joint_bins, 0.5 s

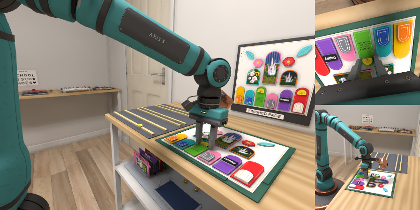R joints 57 0 114 0 66 -25, 366 -477 19, 0 0 -100, 54 84 0, 37. Base. Camera -111 -457 249, 93 29 -23, 30 -95 1

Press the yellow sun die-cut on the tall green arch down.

128 127 125 128 133 129 79 128 128 128
